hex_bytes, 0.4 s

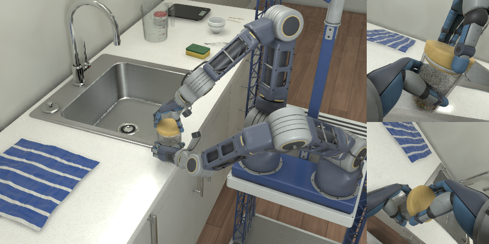R -46 882 1220, 1 100 1, -93 1 37, 78, tips 12 -7 104, 18 85 105, 3 84 105, -10 80 102. L -50 961 1220, -1 37 93, 100 0 1, 78, tips 14 12 102, 18 -79 107, 4 -78 106, -10 -77 103. Camera 1019, 0 58 82, 100 0 0

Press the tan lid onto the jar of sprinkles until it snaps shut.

80080085480080080038180C7F87FF7EF80B8008008008007FD7F280A800800800800800800385800800800800800800800800800800800800
